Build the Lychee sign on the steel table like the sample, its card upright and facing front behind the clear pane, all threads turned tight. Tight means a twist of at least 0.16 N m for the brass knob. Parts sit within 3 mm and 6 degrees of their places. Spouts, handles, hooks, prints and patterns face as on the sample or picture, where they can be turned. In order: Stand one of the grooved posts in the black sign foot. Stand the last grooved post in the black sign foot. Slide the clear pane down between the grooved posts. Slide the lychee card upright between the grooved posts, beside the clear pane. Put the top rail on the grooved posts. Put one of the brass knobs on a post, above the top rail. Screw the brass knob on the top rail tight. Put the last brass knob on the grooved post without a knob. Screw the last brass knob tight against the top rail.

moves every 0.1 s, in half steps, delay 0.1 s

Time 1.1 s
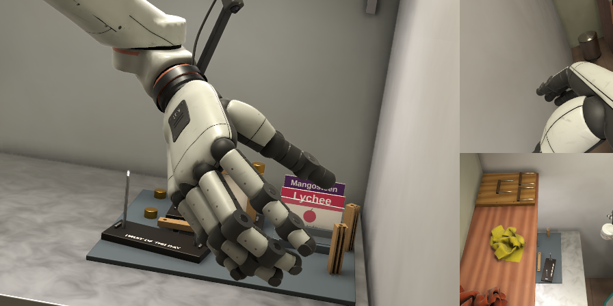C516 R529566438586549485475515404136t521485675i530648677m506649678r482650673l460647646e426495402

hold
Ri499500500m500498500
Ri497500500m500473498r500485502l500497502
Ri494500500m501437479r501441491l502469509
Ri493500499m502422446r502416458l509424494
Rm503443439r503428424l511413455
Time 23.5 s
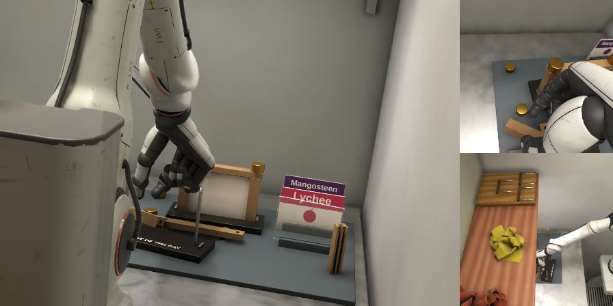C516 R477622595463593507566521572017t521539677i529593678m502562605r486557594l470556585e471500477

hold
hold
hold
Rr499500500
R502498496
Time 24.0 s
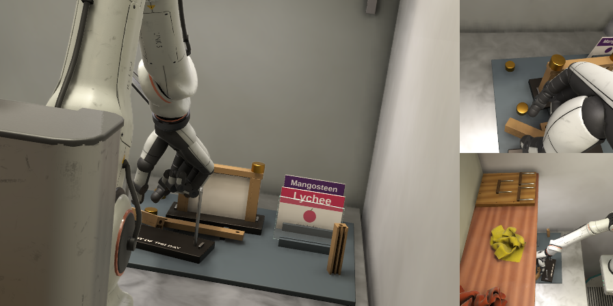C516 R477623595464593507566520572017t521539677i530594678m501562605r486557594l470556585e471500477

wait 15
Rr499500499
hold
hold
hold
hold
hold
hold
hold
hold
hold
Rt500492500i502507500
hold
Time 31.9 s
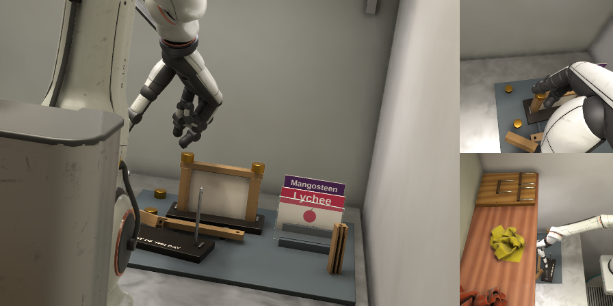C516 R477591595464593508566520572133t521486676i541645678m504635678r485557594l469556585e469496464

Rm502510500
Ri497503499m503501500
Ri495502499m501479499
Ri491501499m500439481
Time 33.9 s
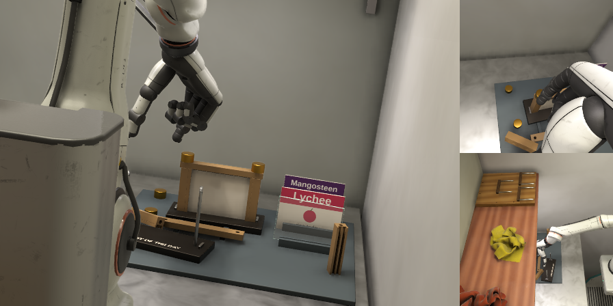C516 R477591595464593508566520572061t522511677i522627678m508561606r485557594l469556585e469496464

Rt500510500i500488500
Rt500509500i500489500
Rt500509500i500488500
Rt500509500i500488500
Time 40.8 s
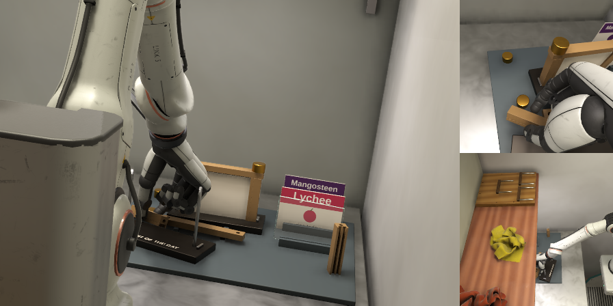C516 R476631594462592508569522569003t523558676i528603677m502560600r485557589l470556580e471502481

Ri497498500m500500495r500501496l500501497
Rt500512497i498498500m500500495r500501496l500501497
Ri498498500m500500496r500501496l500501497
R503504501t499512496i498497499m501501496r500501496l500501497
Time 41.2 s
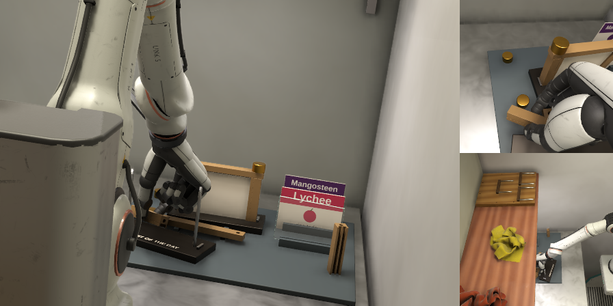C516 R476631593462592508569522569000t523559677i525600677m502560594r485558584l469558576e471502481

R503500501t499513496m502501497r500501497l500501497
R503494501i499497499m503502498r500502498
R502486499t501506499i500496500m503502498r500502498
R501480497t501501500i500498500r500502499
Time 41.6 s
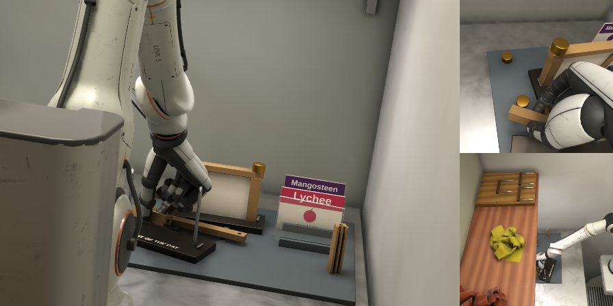C516 R477630594463592508569522569000t521565675i523603677m505562591r485559580l468559573e471502481

R501482497t501500500i500499500m502501500r500501500l501500501
R501486497i499499500m502500502r500500502l501500502
Rt500502500i499498500m502500503l501499502
Rt501503499i500496500l501499502
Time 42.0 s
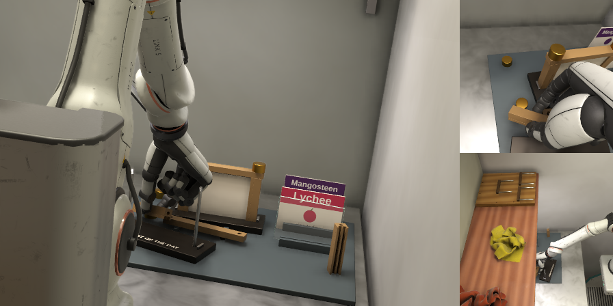C516 R477627594463592509569521569000t522564676i522603677m507563591r486560581l469559574e471501479

Rt500504499i500495500m501500500l501500500
Rt501505498i501494499m500501498r500501499
R502494499t501507498i501492499r500501498l500501498
R501484497t501508497i501492498m501501498
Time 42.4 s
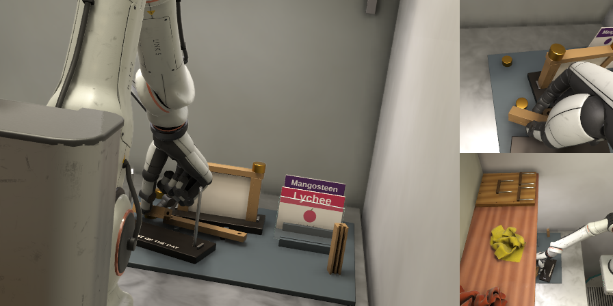C516 R477627594463592508569521569000t521564676i522602678m508563591r486561582l469559574e471501479

R499470498
R499458498t501509497i500491498m501500499r500500499
R502446499
R501432497t501509498
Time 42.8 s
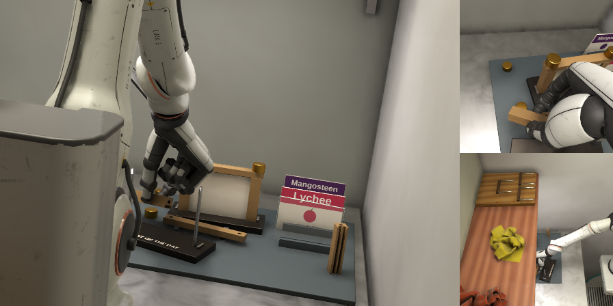C516 R477620594463592509569521569000t521564676i522601677m509564590r486561580l468559573e470500476

R501426497
R499430498
R499446498
R500466500495498496500
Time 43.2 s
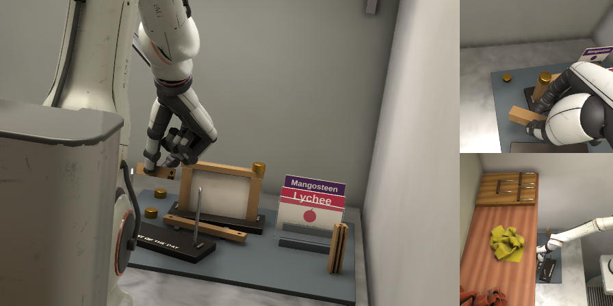C516 R477606594463592509569521569000t521564677i522601677m509564589r486561580l468559572e469497469

R498482501492494491500
R494484501488490484500
R492480498485488479500
R492476498482486474500
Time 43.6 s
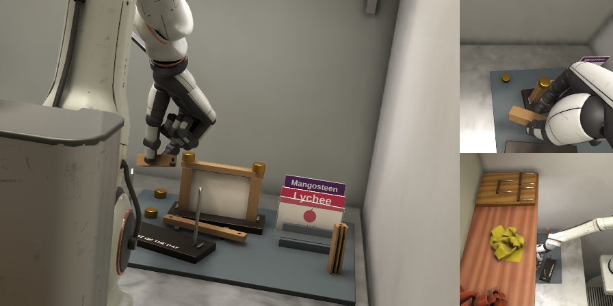C516 R476601594471596501567520571000t521564677i522601677m509564589r486561580l468559572e469498469

R488474495481484472500
R485476495481484472500
R484480493481484472500
R483480491481484472500
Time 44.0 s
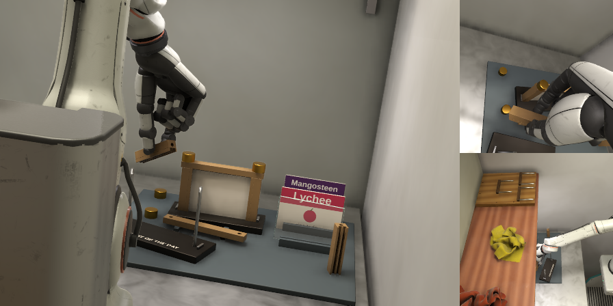C516 R475596592493599485563516576000t521564677i522601677m509564589r486561580l468559572e466499473

R484482489483484471500
R483484487484484470500
R483484487484484470500t500509497i502491499
R483486487484484470500
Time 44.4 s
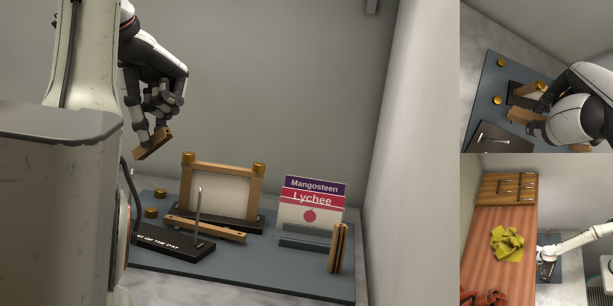C516 R472592589517595473557512581000t521564677i522601677m509564589r486561580l468559572e462500477

R482486485484486470500
R481488483484486470500
R481490483486484469500
R483490482488484468500
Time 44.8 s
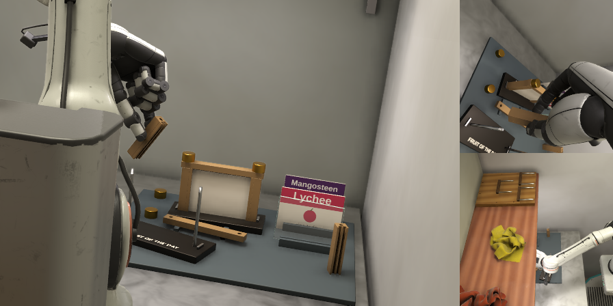C516 R470589586542585467550509586000t520564677i523601678m509564589r486561580l468559572e458502480

R483492482488486468500
R482494481488486468500
R482500481488484468500
R483508480489486469500
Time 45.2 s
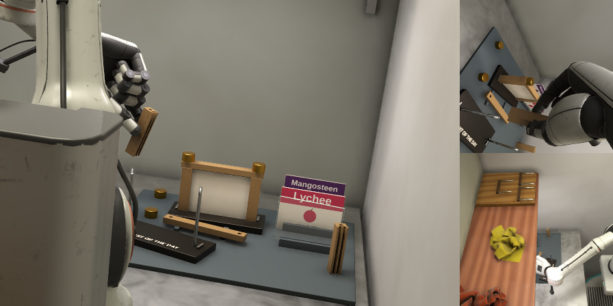C516 R467587583565568467541505591000t520564677i523601678m509564589r486561580l468559572e453503482

R487514482492488470500
R493516488493488476500
R499516494494492482500
R502512496497496490500
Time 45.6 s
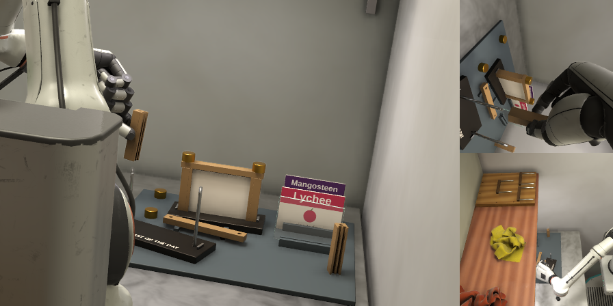C516 R465589580580552470533504594000t520564677i523601678m509564589r486561580l468559572e448505484

R501508497
R501502497
R501500497500500500500
Rt502509497i500491498
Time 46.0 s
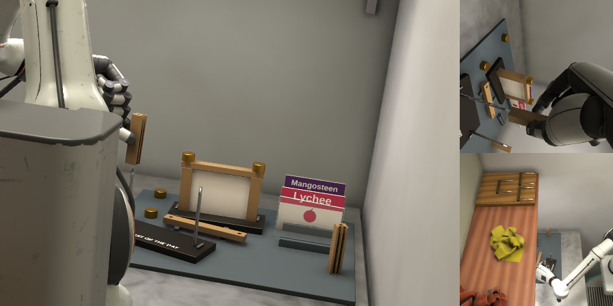C516 R465590580582549470532504595000t520564677i523601678m509564589r486561580l468559572e447506485

hold
hold
R503498498503502498500
R502500499505506497500
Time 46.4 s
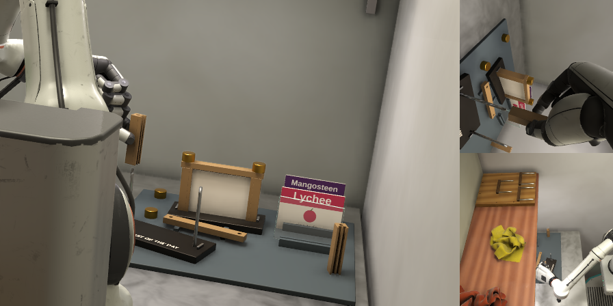C516 R465591580582549470532503595000t521564677i522601677m509564589r486561580l468559572e446506485

R500504500506508494500
R501504502508510493500
R501504502508510493500
R502504499506506494500
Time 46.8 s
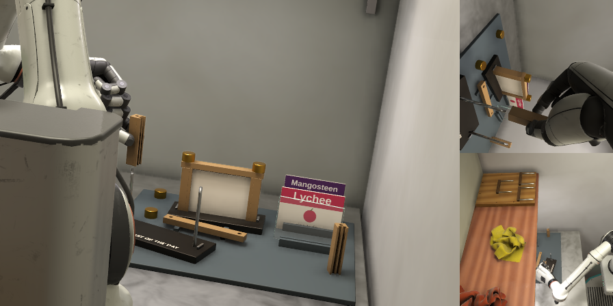C516 R464591581582547468538497592000t521564677i522601677m509564589r486561580l468559572e444508488

R501506497
R501506497
R503504498499500498500
R503500498
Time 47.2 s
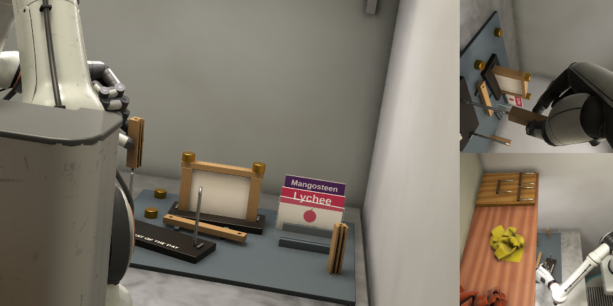C516 R464593581583546467540494592000t521564677i522601677m509564589r486561580l468559572e443510490

hold
hold
R501498497498502501500
R502496499495502503500
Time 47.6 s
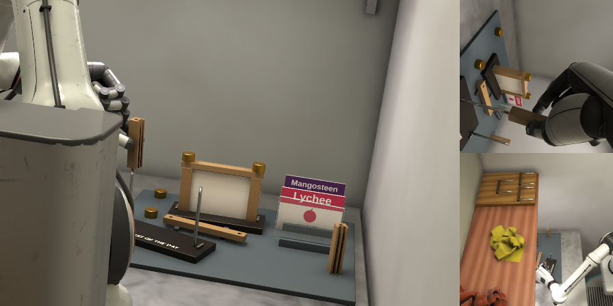C516 R464593581583545467540495592000t521564677i522601677m509564589r486561580l468559572e443510491

R502496499495502503500
R502498499495502503500
R501498497
hold
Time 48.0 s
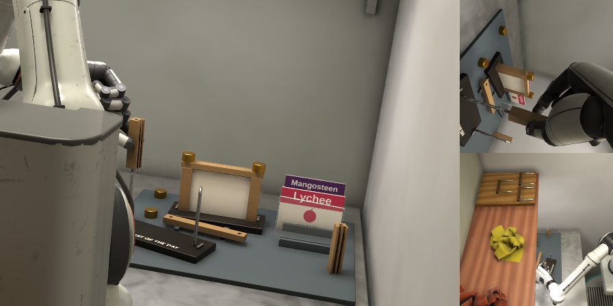C516 R464593581581545463541500591000t521564677i522601677m509564589r486561580l468559572e443511492

hold
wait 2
R503498498
R503500498
R503504498
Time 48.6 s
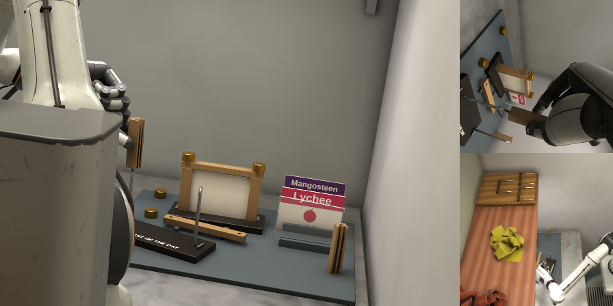C516 R464593581581545463541500591000t521564677i522601677m509564589r486561580l468559572e443511492

R501506497
R501508497
R501508497
hold
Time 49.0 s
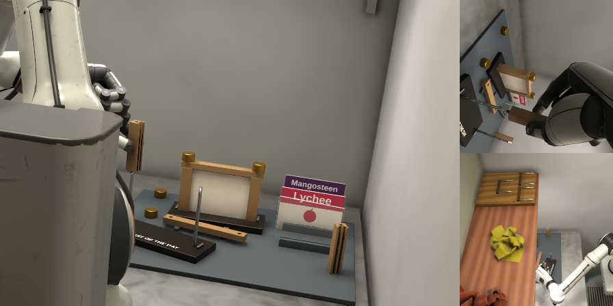C516 R464594581581545463541499591000t521564677i522601677m509564589r486561580l468559572e443511492

R502500499
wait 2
R502498496
R502500496
R502508496501498502500
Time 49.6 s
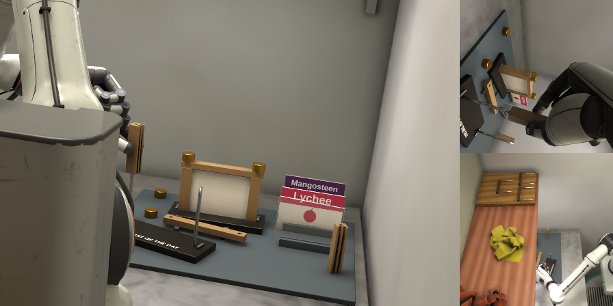C516 R464595581581545463541499591000t521564677i522601677m509564589r486561580l468559572e443511493

R502518499
R502532499
R502544496
R502548496t502508497i501493499
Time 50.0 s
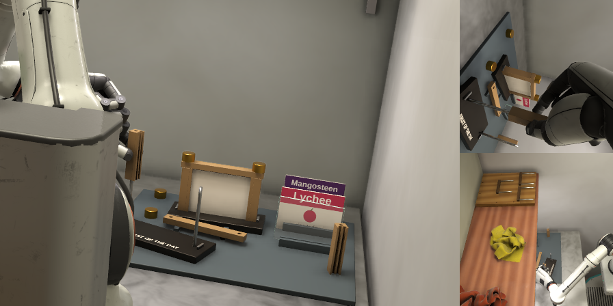C516 R464600581581546464541499591000t521564677i522601677m509564589r486561580l468559572e442512494

R502550496t501506498i500494499
R501550497t500503499i500498500
R501550497501498502500t500504499m500500502r500500501l501500501
R502544499m500499503r500499502l501499502
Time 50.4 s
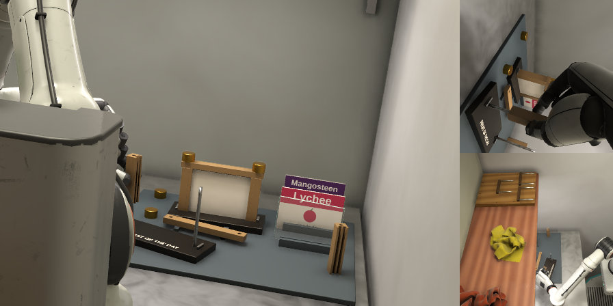C516 R465611581581545464541500591000t521564677i522601677m509564589r486561580l468559572e440516498

R503538498t501505498i501496499m500499502
R503526498t501506498i501494499m500500499r499500500l501500500
R502514496t500504499i500498500m500500499
R501506497t500504499i500497500m500500501l501500500
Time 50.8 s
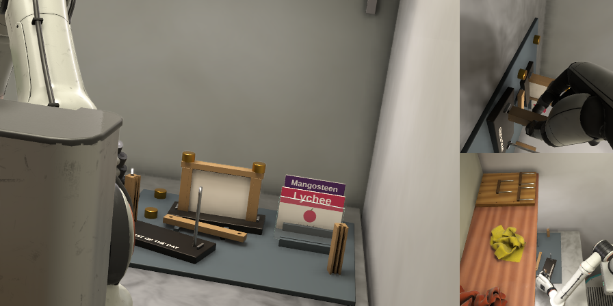C516 R465620581582546465540500592000t521564677i522601677m509563592r486560582l469558574e438520501

R499506498t500503499i500498500m500500501r500500501
R500504500t500501500i500499500l500500501
R502502499t500499500m500500499r501500500l500501500
R501500497t500499500i500501500r500500499l500500499
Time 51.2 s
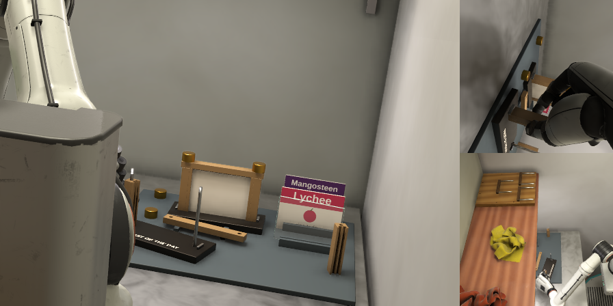C516 R464622581581546465540499592000t521563677i522602678m509563592r485560582l469558574e438520502

Rt500498500i500502500
Rt500497500i500503500
Rt500492500i500506500m500500502r500499502l501499502
Rt501481500i500511500m500499508r500500505l501498505
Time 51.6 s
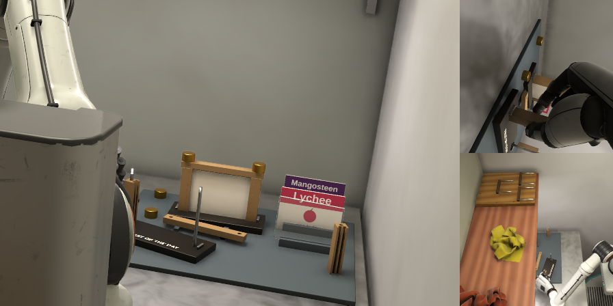C516 R464622581581546465540499592001t520561677i522604678m509563591r486560581l469558573e438520502

Rt501471500i500516500m500500509r500499505
Rt501473500i500511500m499500509
Ri499505500m499500507r500500503l501498504
Ri499499500r500500503l501498504
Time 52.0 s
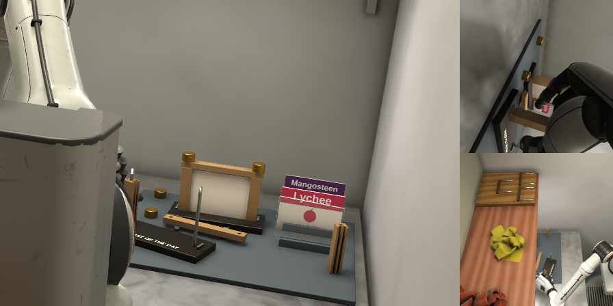C516 R464622581581546465540499592035t521534677i522619678m509563600r486559586l469556578e438520502

R502494499i500497500
R502484499i500496500m500500501r500500503l501500503
R502470496i500495500r500500503
R502452496i500495500
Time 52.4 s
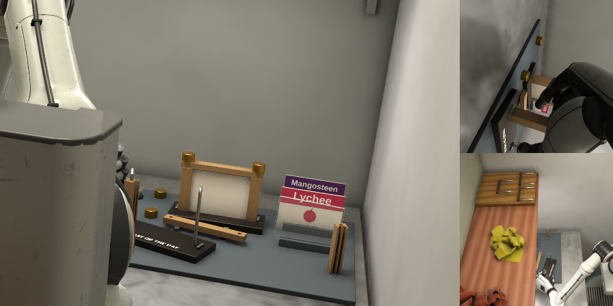C516 R464621581582546465540500592041t522527677i521617678m508562605r486559590l470554582e438520502

R502438499i500495500r500499502l500501501
R502434499i500496500l500501501
R503436498t500504500i500497500r500498502
R507442496501498502500t500505500i500492500r500499501
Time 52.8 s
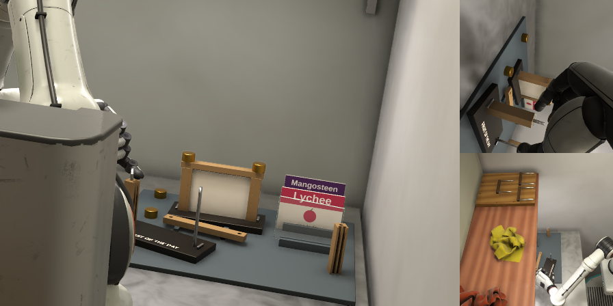C516 R464609581581547465540500592038t522527677i521611678m508562605r486558593l470555584e441515496

R518452494501496506500t500505500i500488500
R538460489503492510500t500505500i500489500
R564468485505490513500t500505499i500498499r500500499
R588478480507486516500t500501500i500498500r499500500
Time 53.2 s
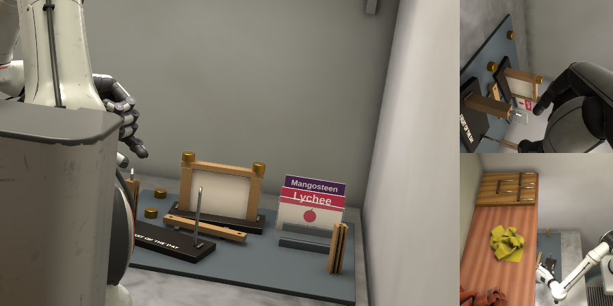C516 R468598580581550469536500593028t522533677i522601678m509562605r486557594l470555585e446508489

R601488477509484518500t500501499i500497499r499500500
R604496475507484519500t500505499i500492499m500500498r500500498l500500498
R605502477508484521500t500501500i499500500m500500501r501500500l501500500
R607506476508484521500i500501500m500500501
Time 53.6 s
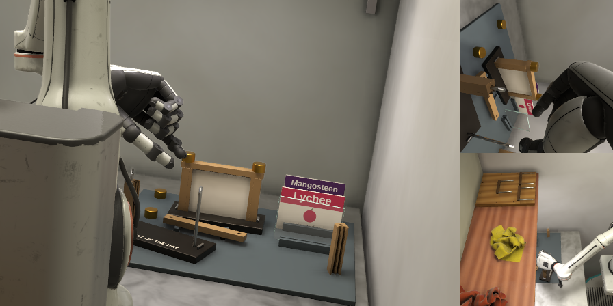C516 R489596577576562480526500597023t522536676i522598677m509562604r485557593l470556584e459499472

R604508475508482521500t500504500i500497500m500500499r500500499l501500499
R607510476506482522500t500499500i499500500m500500501r500500501l500500501
R605510477506484522500t500504499i500496499m500500499r500500499l500500499
R606512479505484520500t500496500i500501500m500500502r500500501l500500501
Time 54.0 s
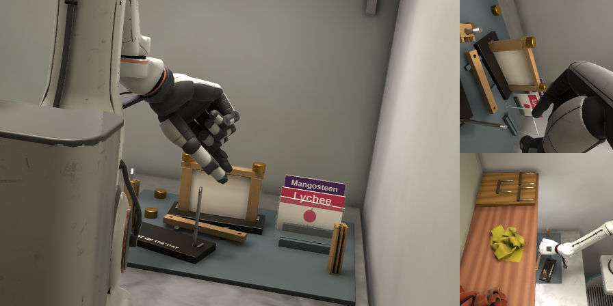C516 R511599573567574492513499599019t522539676i522596678m509562604r486557593l470555584e467495456

R594510481504486519500
R560506488503490512500m500500501
R534500494503494505500i499501501
R520500495502496503500
